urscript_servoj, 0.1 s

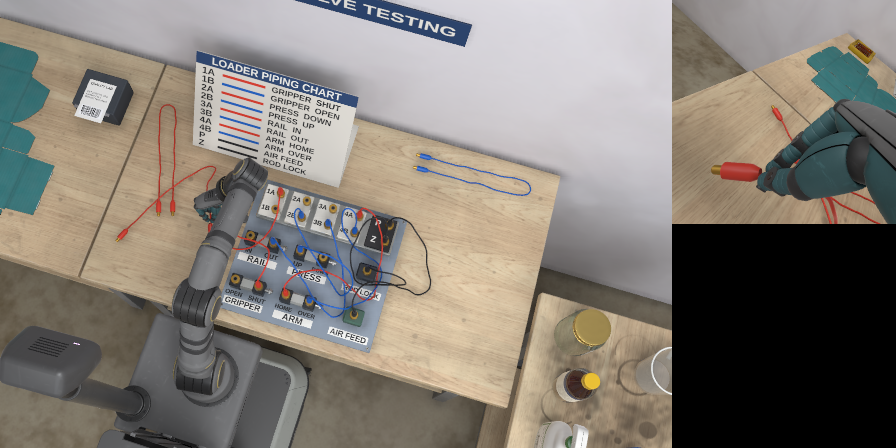R joints -7 19 -8 84 37 98 -99, 409 99 169, -24 -4 -97, -20 98 1, 0, tips 15 33 106, 14 46 106, 5 37 57. Torso joints 493. Base. Camera -35 -333 1957, 28 7 -96, 30 -95 2
servoj([-0.1229, 0.3305, -0.1436, 1.4647, 0.6400, 1.7180, -1.7343])
rq_move(255)
set_thumb([0.015, 0.033, 0.106])
set_index([0.014, 0.046, 0.106])
set_middle([0.005, 0.037, 0.057])
set_torso([0.493])
set_base([0.000, 0.000, 0.0000])

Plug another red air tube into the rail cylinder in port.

servoj([-0.0056, 0.2116, -0.1854, 1.5805, 0.6634, 1.5691, -2.1063])
set_thumb([0.014, 0.043, 0.103])
set_index([0.015, 0.035, 0.103])
set_middle([0.005, 0.037, 0.056])
set_base([0.000, 0.000, 0.0001])
